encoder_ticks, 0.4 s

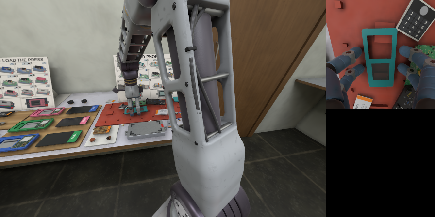R joints 10 16 108 1 55 16, 799 -79 22, 0 2 -100, 89 -45 -1, 64, tips 19 -40 146, 18 40 147, -18 40 146, -18 -40 146. Torso joints 157. Base. Head -41 34. Camera 313 132 368, 63 -54 -56, -66 -76 0
2161,2231,3282,2064,2679,2228,64,19,-40,146,18,40,147,-18,40,146,-18,-40,146,157,0,0,2048,1582,2434

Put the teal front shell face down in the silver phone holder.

2159,2222,3296,2064,2674,2230,58,19,-39,146,18,38,147,-18,38,146,-18,-38,146,157,0,0,2048,1583,2434
